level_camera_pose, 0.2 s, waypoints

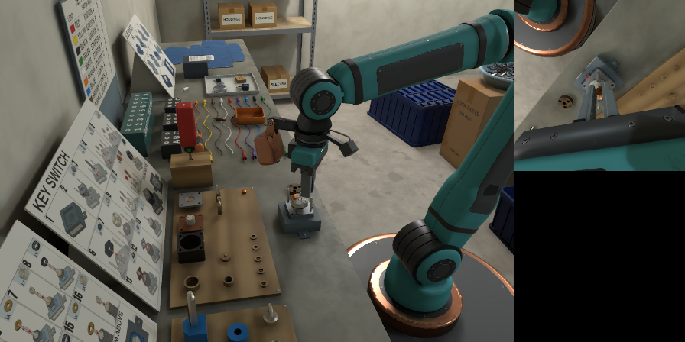R 106 502 708, -1 100 0, -42 0 -91, 12. Camera 596, -1 54 84, 100 1 0
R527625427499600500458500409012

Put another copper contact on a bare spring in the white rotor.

R526631427499600500458500409000
